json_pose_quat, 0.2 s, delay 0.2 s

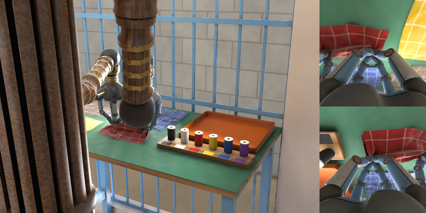R 551 65 23, 1 0 -100, 69 72 1, 5, tips 0 -12 180, 12 0 180, 0 13 181, -13 0 181. L 541 229 24, 1 0 -100, -72 70 -1, 5, tips 0 10 178, 11 3 180, 2 -14 178, -11 -2 179. Base. Camera -643 -751 618, 80 50 -33, 52 -85 -2
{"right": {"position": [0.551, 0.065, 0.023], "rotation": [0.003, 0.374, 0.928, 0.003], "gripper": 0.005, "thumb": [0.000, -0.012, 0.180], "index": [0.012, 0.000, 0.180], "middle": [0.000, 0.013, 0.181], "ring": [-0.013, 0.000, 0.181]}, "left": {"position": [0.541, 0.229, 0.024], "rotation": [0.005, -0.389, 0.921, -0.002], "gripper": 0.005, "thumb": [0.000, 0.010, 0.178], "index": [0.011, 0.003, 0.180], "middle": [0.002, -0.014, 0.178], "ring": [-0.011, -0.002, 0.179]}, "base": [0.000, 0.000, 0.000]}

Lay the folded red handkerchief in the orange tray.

{"right": {"position": [0.554, 0.065, 0.058], "rotation": [0.019, 0.374, 0.927, 0.008], "gripper": 0.000, "thumb": [0.000, 0.017, 0.161], "index": [-0.027, 0.000, 0.150], "middle": [0.000, -0.029, 0.150], "ring": [0.027, 0.000, 0.150]}, "left": {"position": [0.547, 0.229, 0.059], "rotation": [0.022, -0.389, 0.921, -0.012], "gripper": 0.000, "thumb": [0.000, -0.014, 0.161], "index": [-0.026, 0.000, 0.150], "middle": [0.000, 0.020, 0.153], "ring": [0.026, 0.000, 0.151]}}
